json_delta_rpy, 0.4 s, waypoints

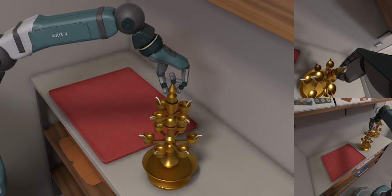R 569 -355 317, 0 0 -100, 81 -59 0, 8, tips 14 30 125, 17 62 125, 7 44 70. Base. Camera -29 -1129 930, 46 70 -55, 83 -55 0

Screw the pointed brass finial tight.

{"arm": {"position": {"x": 0.2, "y": 0.4, "z": 1.5}, "rotation": {"roll": 0.0, "pitch": -0.1, "yaw": 0.0}, "grip": 0.16, "thumb": {"thumb_x": -4.6, "thumb_y": -3.3, "thumb_z": -0.5}, "index": {"index_x": 4.5, "index_y": 5.0, "index_z": 0.0}, "middle": {"middle_x": 0.0, "middle_y": -0.1, "middle_z": -0.4}}, "base": {"forward": 0.1, "left": 0.0, "turn_left": 0.0}}
